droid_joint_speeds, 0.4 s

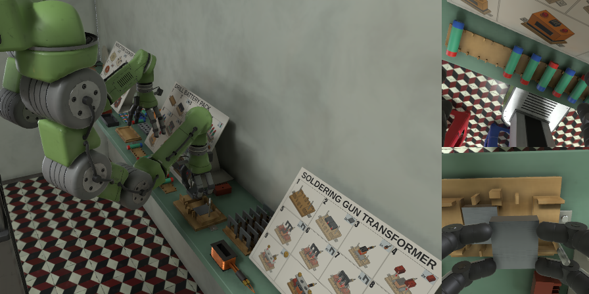R joints -27 2 36 72 124 142 60, 469 3 70, 0 -1 -100, -3 100 -1, 36, tips 18 -27 130, 18 26 130, -18 26 130, -18 -26 130. L joints 26 -22 82 52 121 146 -152, 439 371 150, 0 0 -100, 39 -92 0, 126, tips 18 74 147, 18 -74 147, -18 -74 147, -18 74 147. Torso joints 744. Base. Camera -22 -911 787, 47 75 -47, 86 -51 6

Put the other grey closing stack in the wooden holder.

[0.00, 0.04, -0.19, 0.02, 0.18, -0.25, 0.19, 0.83, 0.000, 0.009, -0.005, 0.000, -0.008, -0.005, 0.000, -0.005, -0.008, 0.000, 0.007, -0.005, 0.00, -0.02, 0.01, 0.01, 0.00, 0.00, 0.00, 0.00, 0.000, 0.000, 0.000, 0.000, 0.000, 0.000, 0.000, 0.000, 0.000, 0.000, 0.000, 0.000, 0.000, 0.000, 0.000, 0.000]
